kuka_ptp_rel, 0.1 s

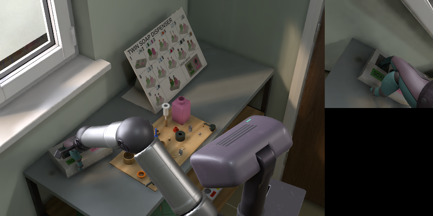R joints 9 46 -11 83 6 14 6, 673 -178 37, 0 0 -100, 91 -42 0, 64, tips 15 8 124, 24 86 125, 6 86 125, -10 40 66, -21 39 60. Torso joints 606. Base. Camera -155 716 1354, 34 -66 -67, -89 -45 -1

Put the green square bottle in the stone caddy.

PTP_REL {A1 0.01, A2 -0.10, A3 0.01, A4 0.17, A5 0.00, A6 -0.07, A7 -0.02}
GRIP(64.0)
